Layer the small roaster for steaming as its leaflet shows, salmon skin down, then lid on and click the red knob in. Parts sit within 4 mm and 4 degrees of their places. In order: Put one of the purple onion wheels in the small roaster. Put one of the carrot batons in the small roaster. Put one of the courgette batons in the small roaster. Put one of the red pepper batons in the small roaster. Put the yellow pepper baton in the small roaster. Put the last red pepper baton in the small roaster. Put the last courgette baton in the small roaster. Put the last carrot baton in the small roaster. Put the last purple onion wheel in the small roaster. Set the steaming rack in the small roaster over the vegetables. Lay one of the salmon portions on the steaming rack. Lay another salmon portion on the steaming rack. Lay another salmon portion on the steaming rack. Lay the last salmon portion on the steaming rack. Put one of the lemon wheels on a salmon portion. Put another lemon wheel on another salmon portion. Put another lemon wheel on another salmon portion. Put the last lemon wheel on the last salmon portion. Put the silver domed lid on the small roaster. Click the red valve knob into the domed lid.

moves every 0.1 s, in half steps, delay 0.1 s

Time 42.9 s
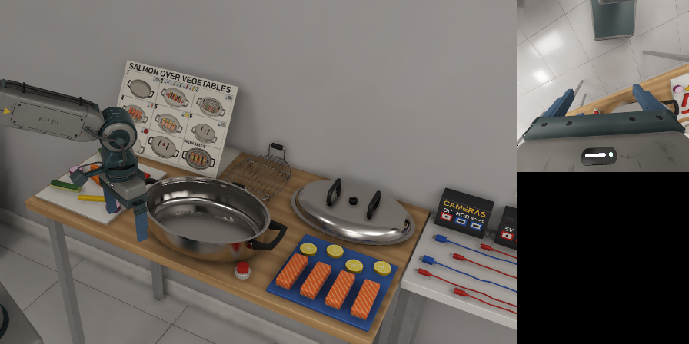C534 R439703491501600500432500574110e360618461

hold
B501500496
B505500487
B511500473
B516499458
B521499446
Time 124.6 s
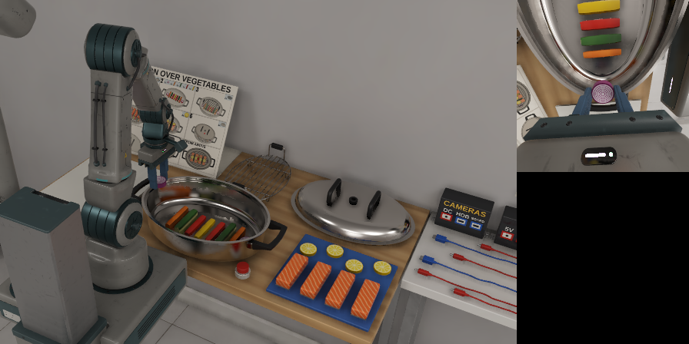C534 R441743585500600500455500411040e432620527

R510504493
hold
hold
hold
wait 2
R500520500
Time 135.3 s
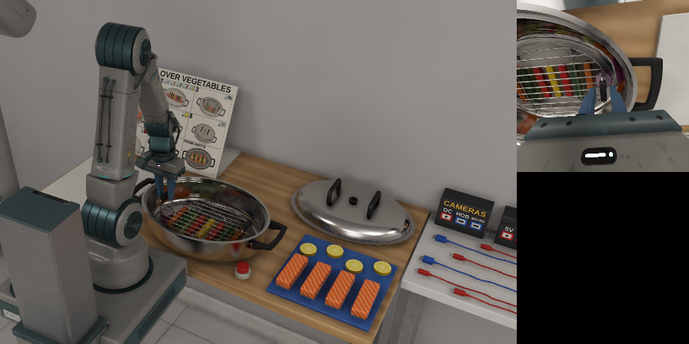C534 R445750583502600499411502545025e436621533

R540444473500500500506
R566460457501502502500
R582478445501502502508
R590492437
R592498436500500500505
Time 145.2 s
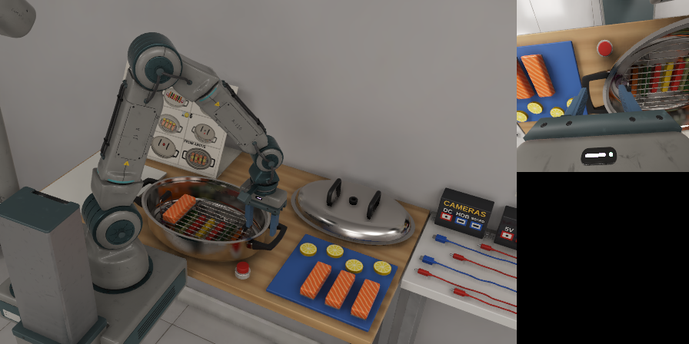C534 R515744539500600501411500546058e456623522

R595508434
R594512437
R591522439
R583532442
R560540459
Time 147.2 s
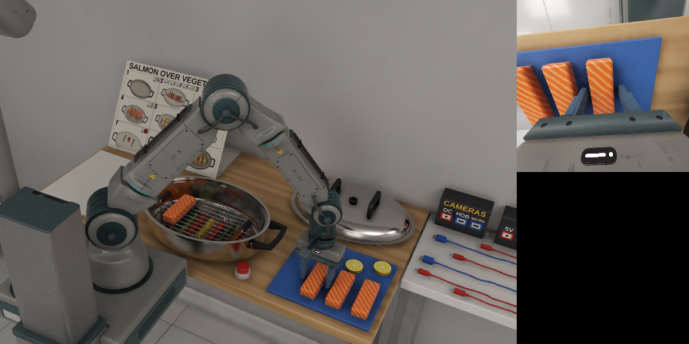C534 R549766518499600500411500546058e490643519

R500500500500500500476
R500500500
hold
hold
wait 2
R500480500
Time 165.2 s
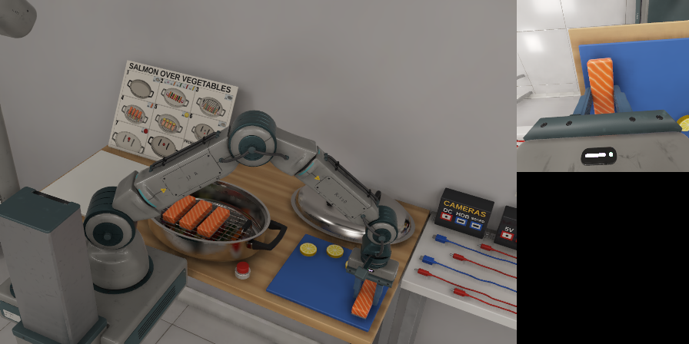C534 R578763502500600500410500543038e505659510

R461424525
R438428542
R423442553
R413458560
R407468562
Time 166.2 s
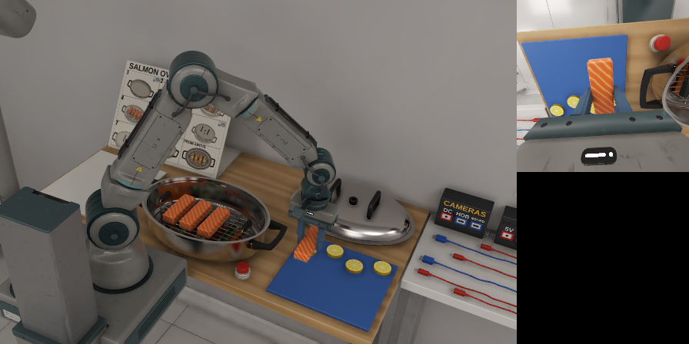C534 R540742527500600500410500544038e473631519

R404496564
R406498563
R405498566500502500500
R405498566
R406498563
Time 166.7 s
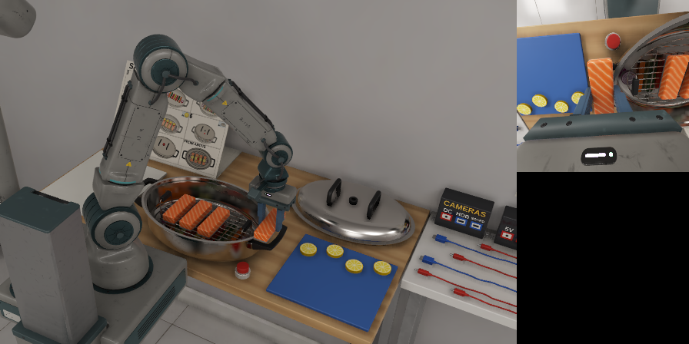C534 R516742543501600500410501544038e457624521

R409500561
R414504557
R433510546
R453514532
R477510517
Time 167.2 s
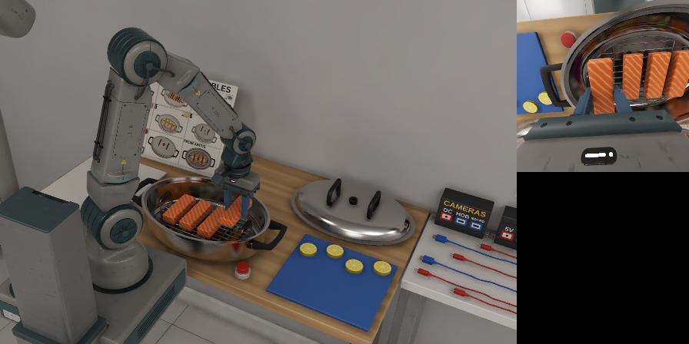C534 R495743556501600500410501544038e446621522

hold
hold
hold
hold
hold
hold
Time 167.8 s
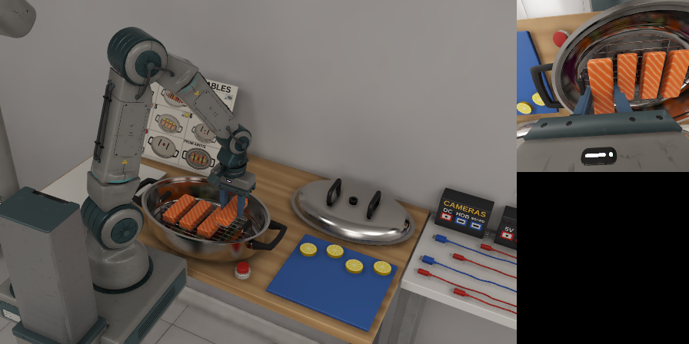C534 R493744558500600500410500545038e445621523

R500520500498502501500
R501544502
R501562502
R503564501
R500550500
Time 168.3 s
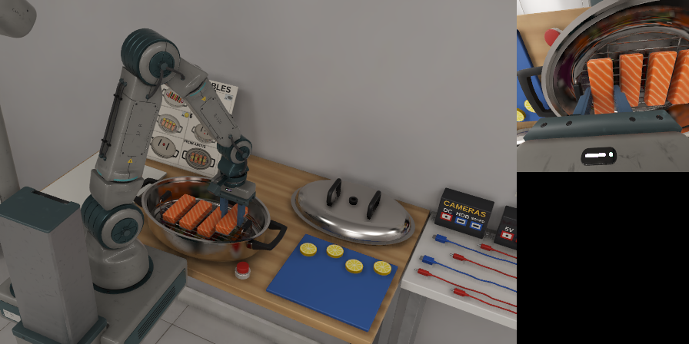C534 R493753558500600500411500545038e451623527

R500536500500500500510
R499516498500500500506
R499506498
hold
hold
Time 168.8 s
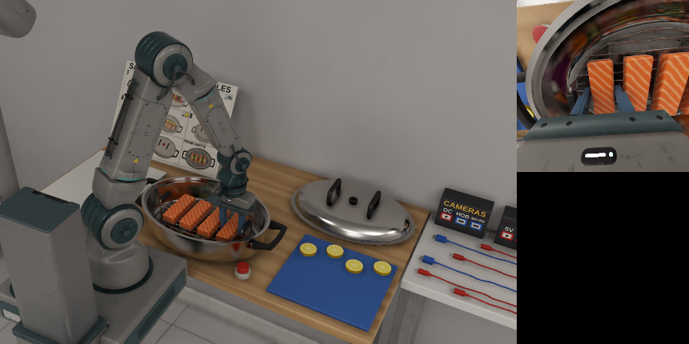C534 R493760558500600500411500545044e457626532

hold
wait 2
R500478500
R501454502
R504424500502504499500
R514412498500512500503
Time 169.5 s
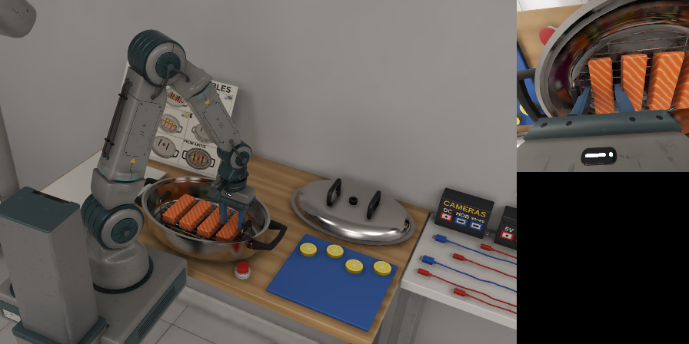C534 R493754558500600500411500545044e454624529

R542424492500532500500
R570452485500554500508
R588480482500566500500
R595496481498568501504
R592502480498568501500
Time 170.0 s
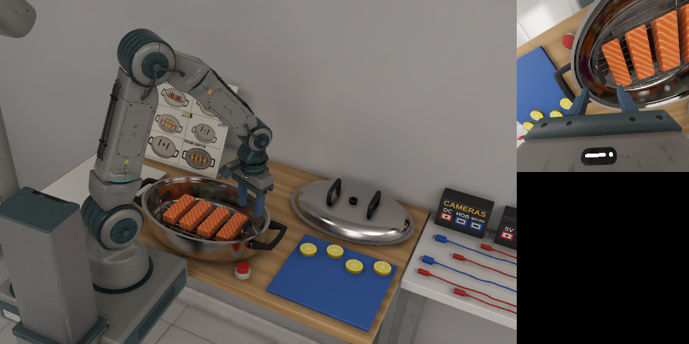C534 R508740555500600500435500576056e449622524

R593504482499568498505
R590508481499568498500
R590512481499568498503
R588524482499566498500e563534522
R585534483501566497500
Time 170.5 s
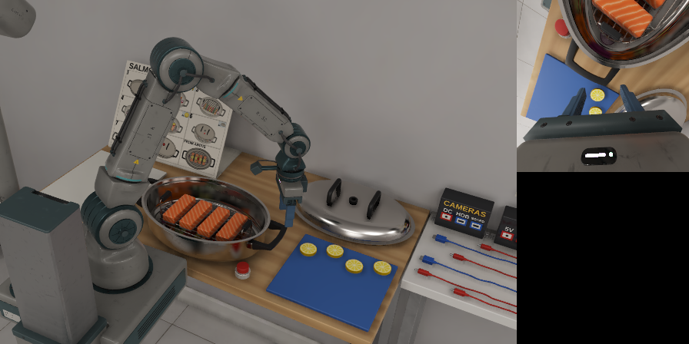C534 R531742551500600500489500599064e464628531

R570550485501566497500
R556560488499562498500
R534560493500550500500
R518550496500536500500
R504528498501520497500
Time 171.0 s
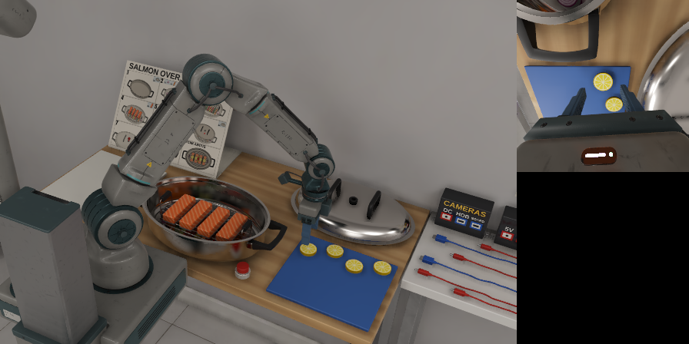C534 R546755548499600500540500592064e479639538

R500510500
hold
hold
hold
hold
R498520501499500503500
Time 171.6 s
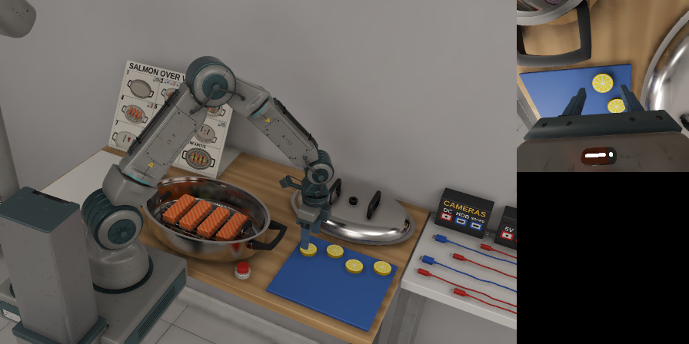C534 R546758548501600500545499589064e480641539

R498540501
R498550501
R499540498
R499524498
hold
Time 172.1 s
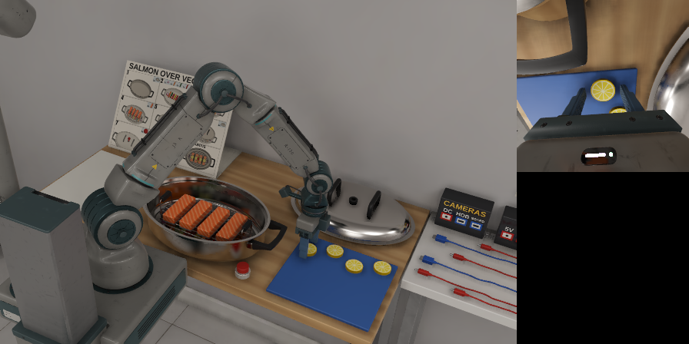C534 R546767548500600500545500589064e485645541

hold
R500498500500498500476
hold
R500500500500500500500
hold
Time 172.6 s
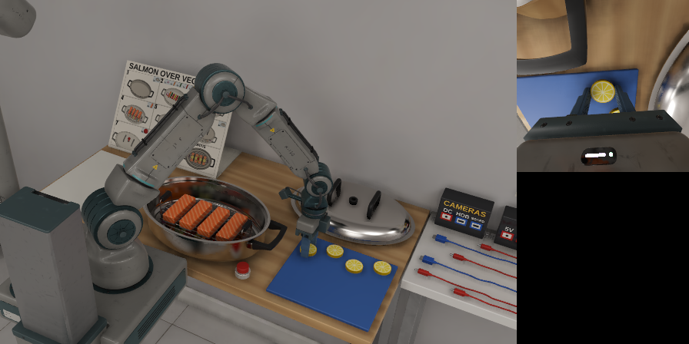C534 R546767548499600500544500590044e485646541

hold
hold
R500478500
R500454500
R498422501
R491408504
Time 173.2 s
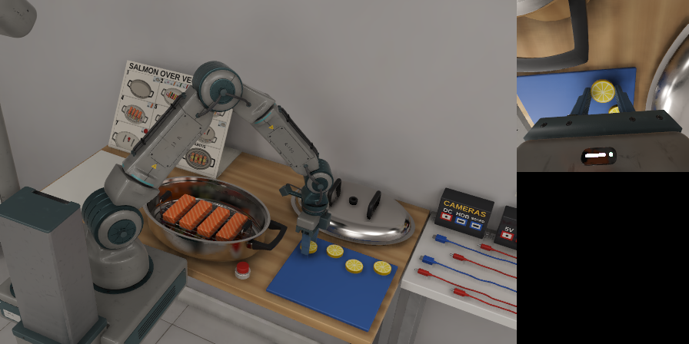C534 R546763548500600500545500589044e483644541

R466408513
R437422522
R411448532
R398472536
R392492538
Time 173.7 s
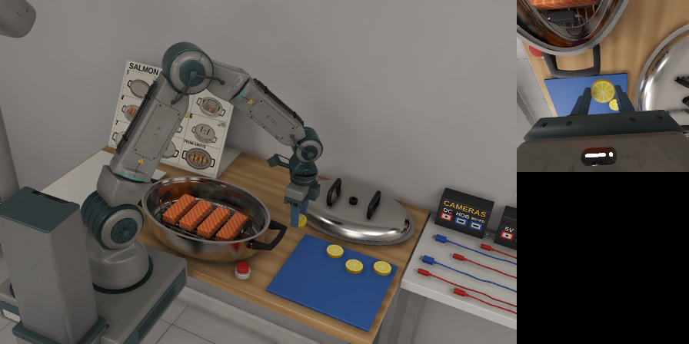C534 R534743552500600500545500589044e466631537

R390498537
R390500537
R390498537
R390500539
R390500539
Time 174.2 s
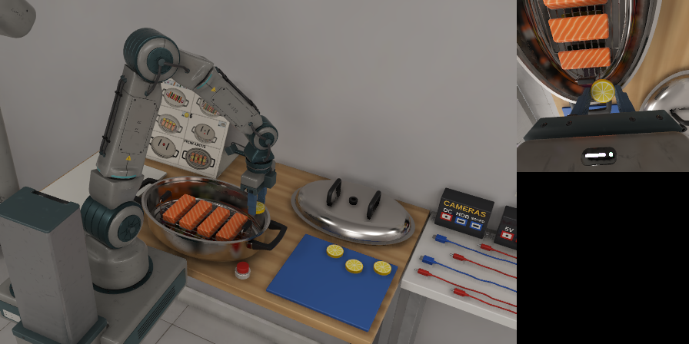C534 R506742561500600500545500589044e449624532

R391500537
R391500537
R390502537
R390504539
R394504538
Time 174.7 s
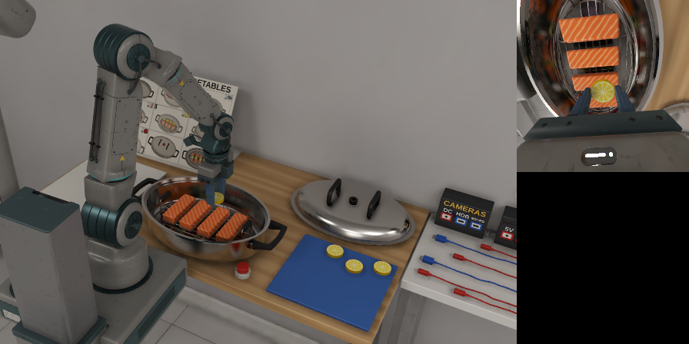C534 R478742570500600500545500589044e437620526

R401506534
R420508528
R442510518
R469506510
hold
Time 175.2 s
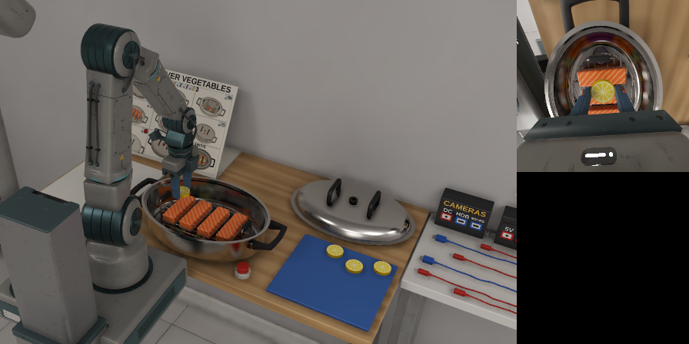C534 R456744577500600500545500589044e432619525

hold
hold
hold
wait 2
R500516500499502498500
R500532500
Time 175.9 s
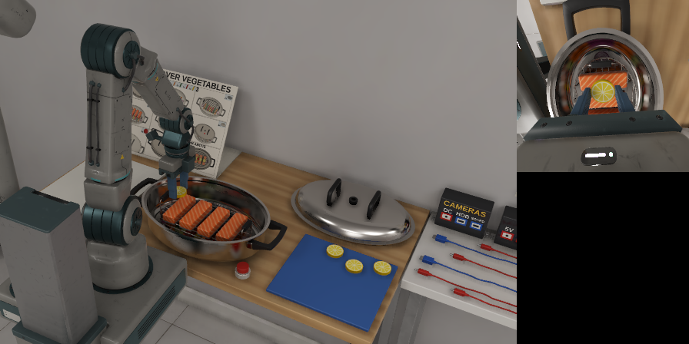C534 R454744578499600500545500589044e432619525

R501542502
R502540499
R502534499
R500524500500500500512
R500514500
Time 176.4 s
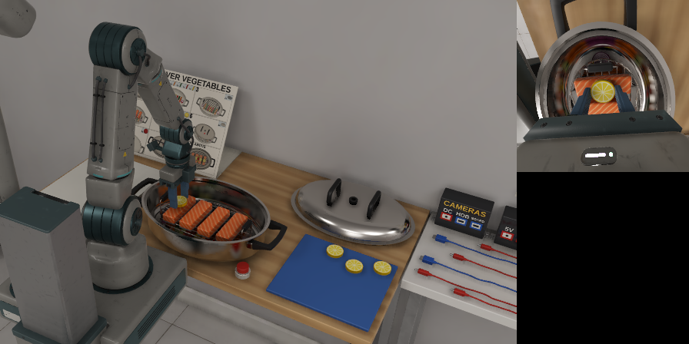C534 R455753578500600499546500589044e434622534

hold
hold
hold
hold
R504480498
R512460497
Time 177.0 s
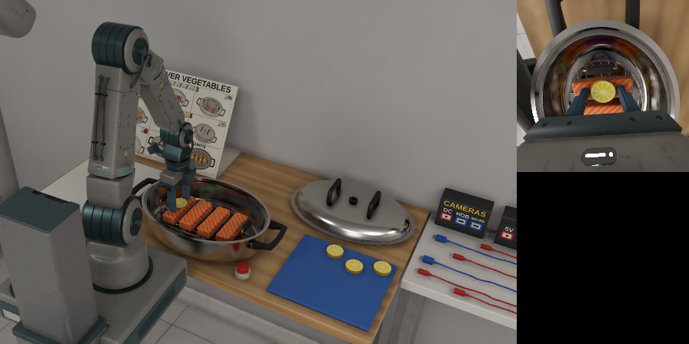C534 R455755578500600499545501589056e434622536

R541452488
R571458478
R598468473
R605478470500500500503
R608486468
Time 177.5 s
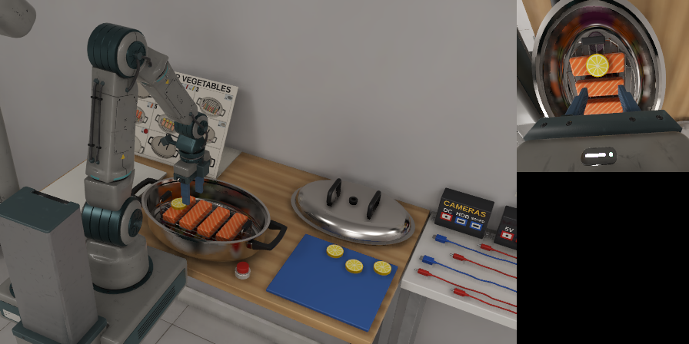C534 R467745574500600500545500589056e435620527

R608490468
R610494467
R609496465
R610498467
R608498468502500499503
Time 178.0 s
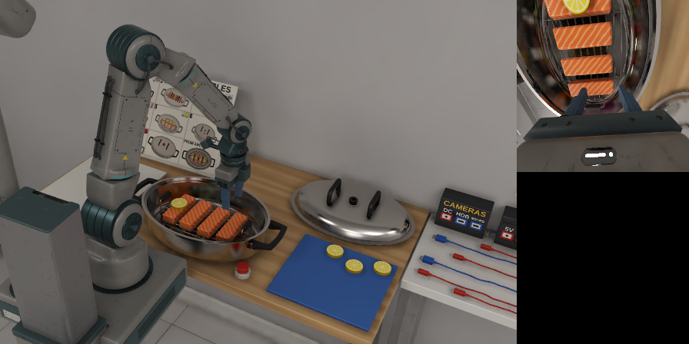C534 R495743566500600500545501589059e444622531

R608500468
R609502465
R610506467
R608508468
R608510468
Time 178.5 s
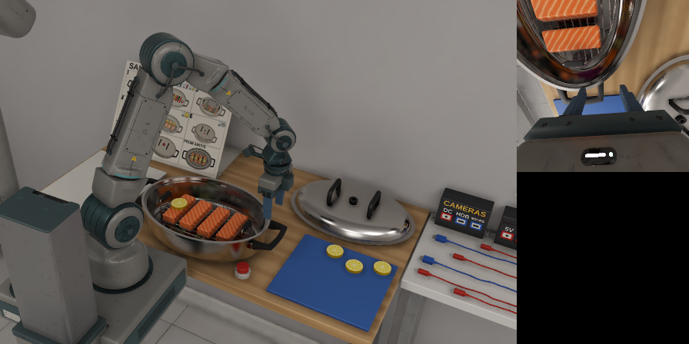C534 R523743558500600500545500589062e460628537

R608512468499500498503
R607518469
R605526470
R597538471
R585550474
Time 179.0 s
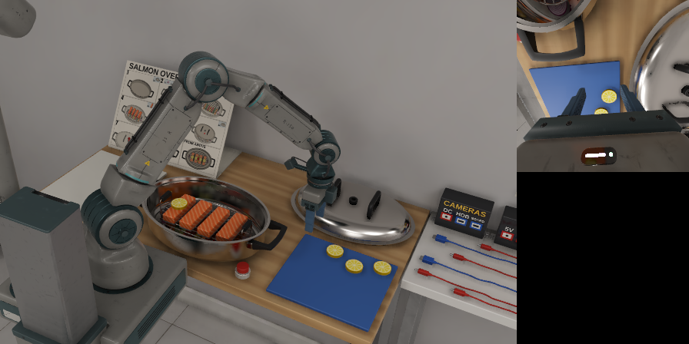C534 R551747551500600500546500589065e479640540

R556552483502498499500
R529546491
R510528498
hold
hold
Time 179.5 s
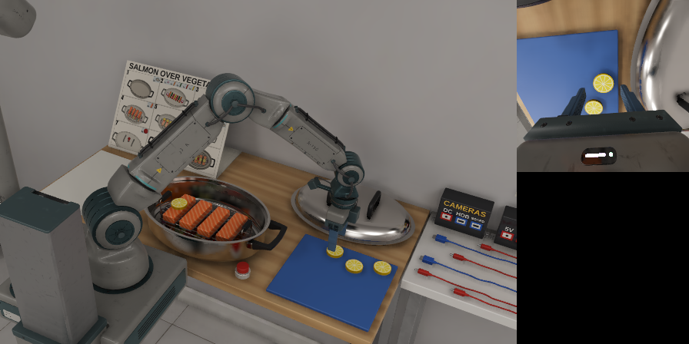C534 R564758547500600500545500589065e491651539

hold
hold
R498520501498500501500
R498538501
R499548503
R501538502
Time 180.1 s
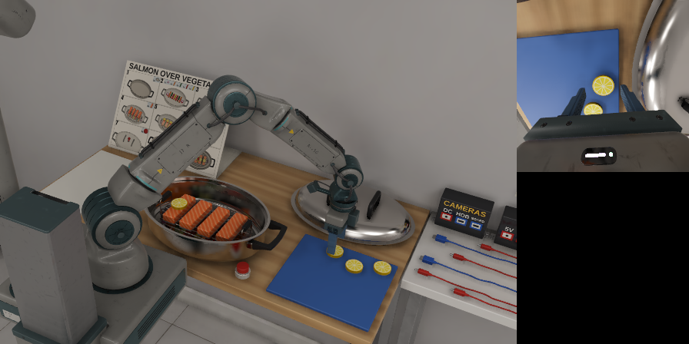C534 R564762547500600500545500589065e493653540

R498524501
hold
hold
R500498500500500500475
hold
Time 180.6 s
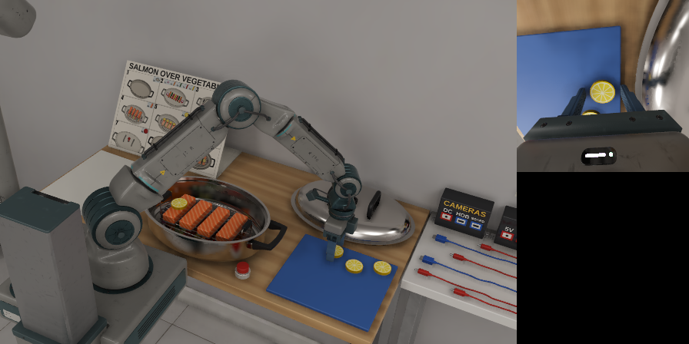C534 R564767548500600500545500589065e495655541

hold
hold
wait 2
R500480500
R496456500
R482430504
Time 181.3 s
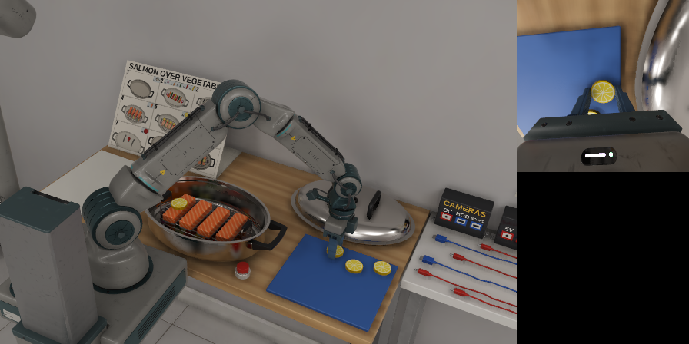C534 R564766548500600500545500589044e494655541

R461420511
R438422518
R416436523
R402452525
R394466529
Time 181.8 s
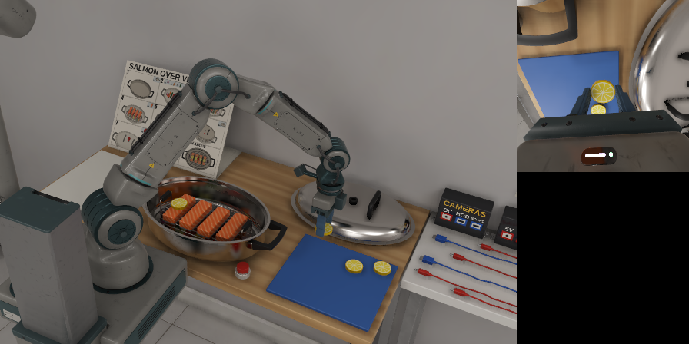C534 R552748550500600500545500589045e480641540

R392478528
R391486530
R390490528
R388494529
R390498528
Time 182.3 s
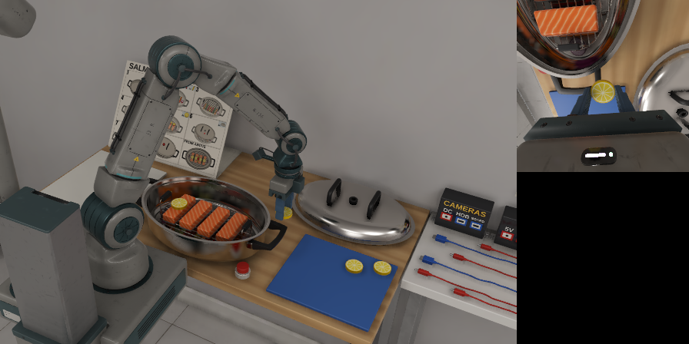C534 R525742557500600500545500589044e460628537

R391500530500502500500
R391500530
R390500528
R390502528
R391502530
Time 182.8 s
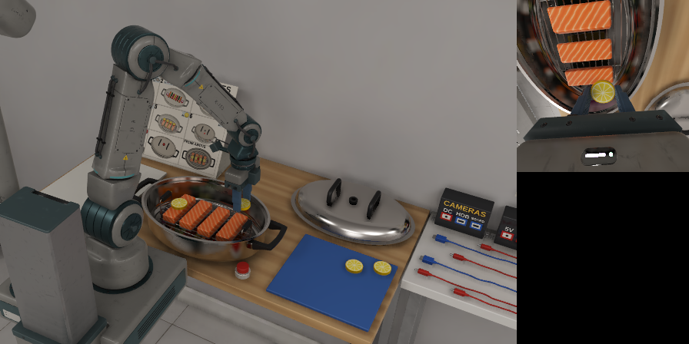C534 R496742564501600500546500589044e444622530

R394504529
R402506525
R421510521
R443510515
R470508507
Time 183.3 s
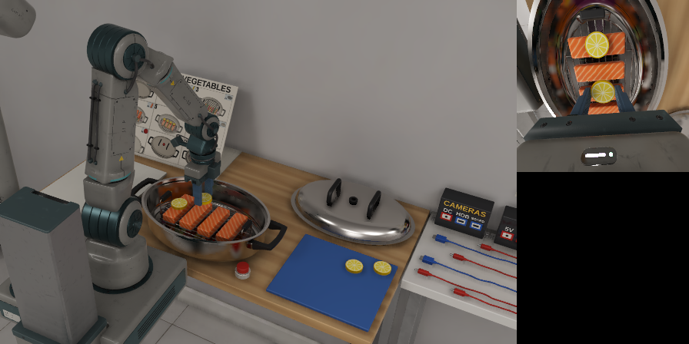C534 R471744570501600500545500589044e435619525

hold
hold
R500500500
hold
hold
hold
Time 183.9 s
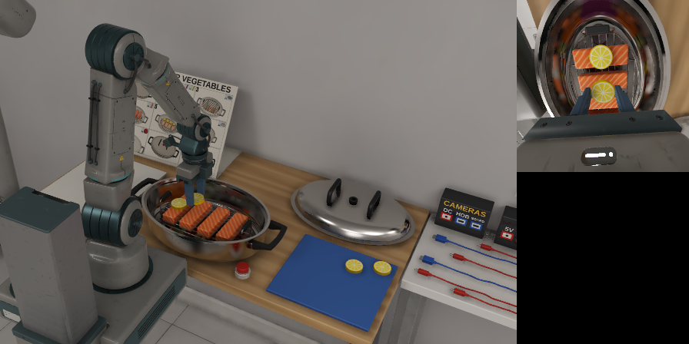C534 R467745571500600500546500589044e434619525

R502514499
R502528499498498501500
R500538500
R500538500
R499532498
R502524499502500499512
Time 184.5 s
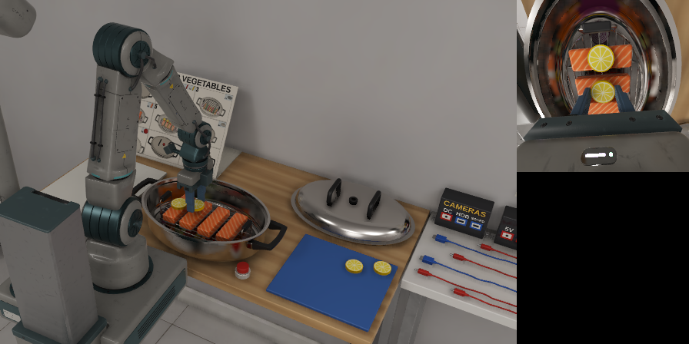C534 R467752571500600499545501590044e437621532

R502512499
hold
hold
hold
hold
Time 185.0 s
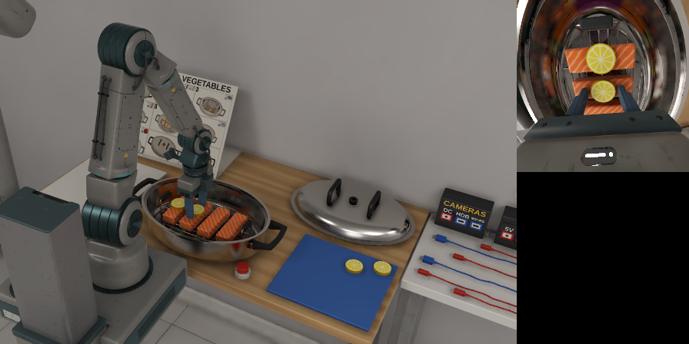C534 R467755571500600500545500590056e438622534

R502480499
R512462497
R542452485
R572458474
R594468466
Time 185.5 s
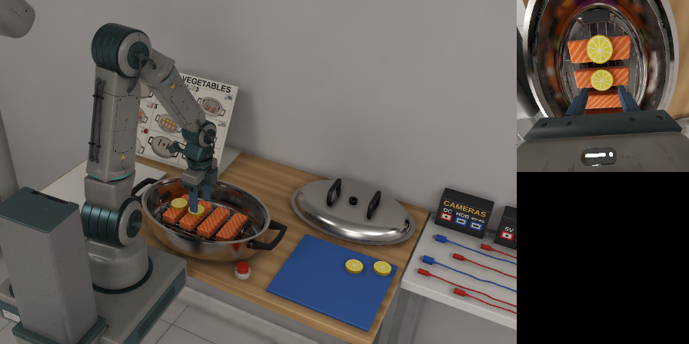C534 R472747569500600500545500590056e437620529

R603478461500500500503
R607486460
R608492462
R610494461
R608496462
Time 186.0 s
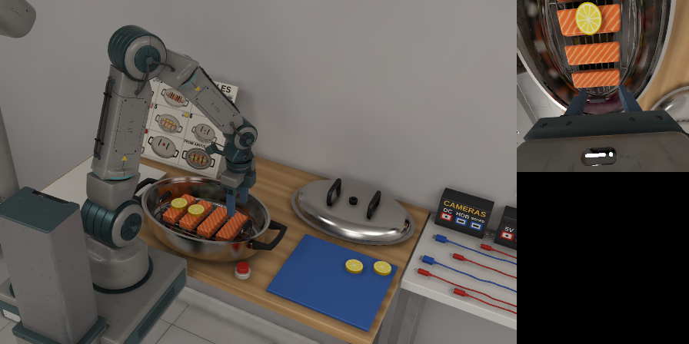C534 R499743560500600500545500590059e444622529

R607498460
R607500460500502500503
R609500459
R609502459
R607504460
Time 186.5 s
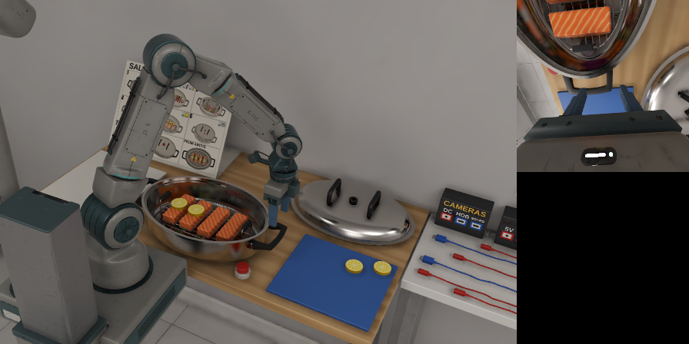C534 R527742550499600500545501589062e459628535

R607506460
R607510460
R607514460499500498503
R605520461
R602526464
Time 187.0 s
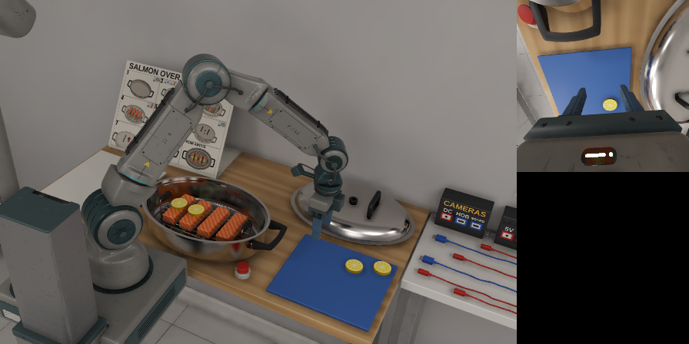C534 R554745540499600499545501589065e478638536

R594540466
R583550469
R556554479502500499500
R530548488
R509530496
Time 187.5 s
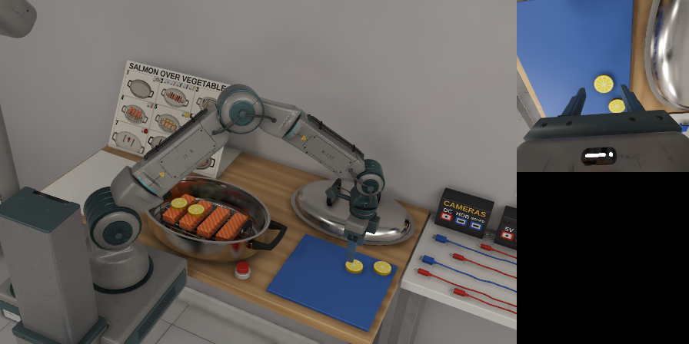C534 R574756533499600500545500589065e497654534

R502510499
hold
hold
hold
R501518502
R503538501500498500500
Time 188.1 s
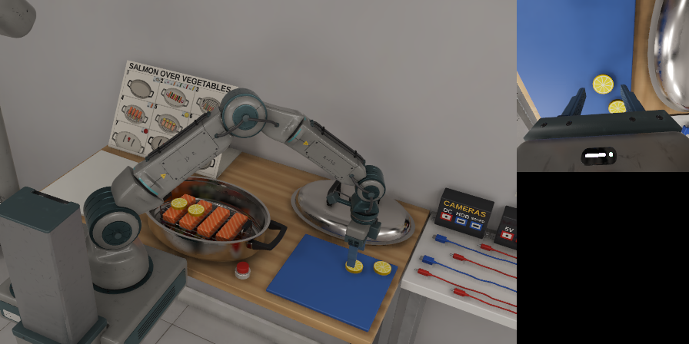C534 R575758533500600500545500589065e499657534

R502546499
R500538500
R498522501
hold
hold
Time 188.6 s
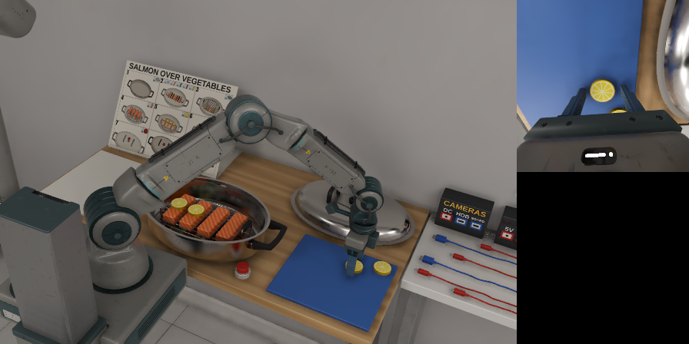C534 R575767533500600500545500589065e502661535

R499498498499500498475
hold
hold
hold
hold
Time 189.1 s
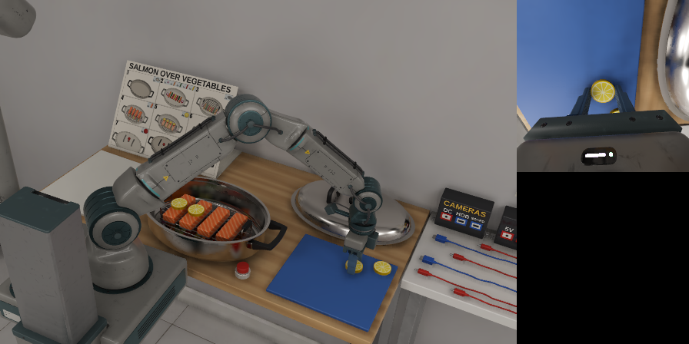C534 R575767533500600500545500589043e501661535

hold
R500480500
R496456502
R482430508
R463418515
R438422524
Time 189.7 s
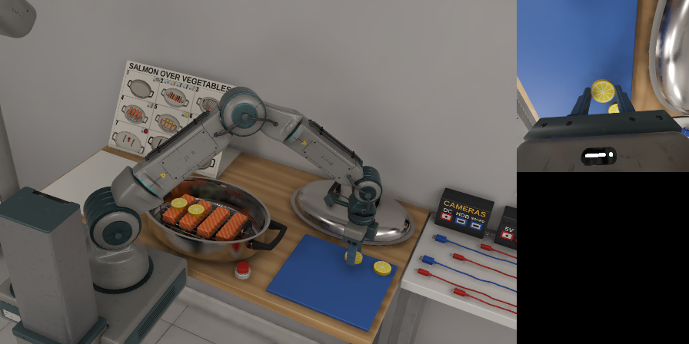C534 R573757534501600500545500589043e498656535

R418436527499500503500
R403452533
R398464536
R394476538
R392484538
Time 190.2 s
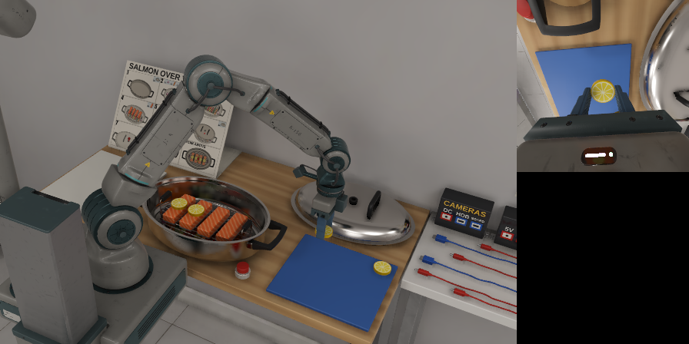C534 R551744541500600500545500590043e479639536

R392490538
R392494538
R392496538
R392498538500502500500
R392500538
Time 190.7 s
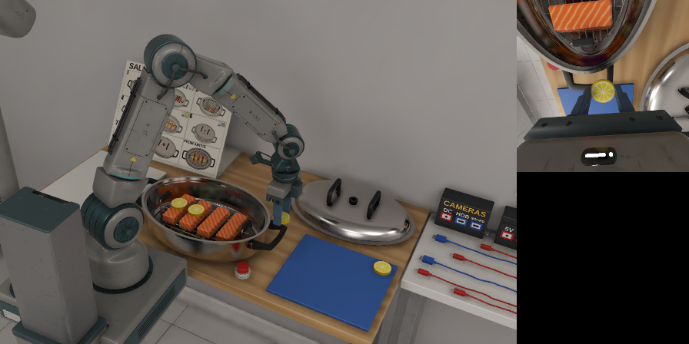C534 R523742551500600500545500589043e460628535

R392500538
R392500538
R394502538
R396504537
R403506533
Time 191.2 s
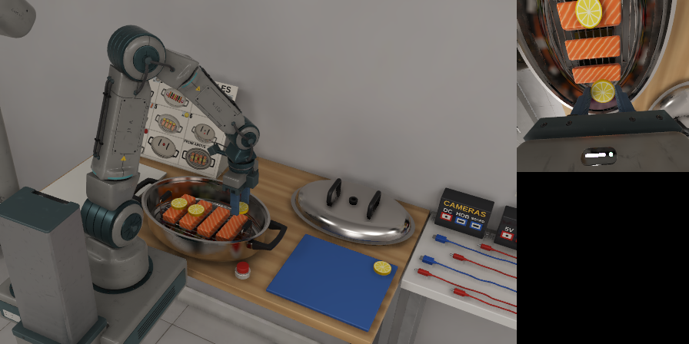C534 R495742560501600500545500589043e444621529

R422508527
R445510519
R472508511
R489502505
hold
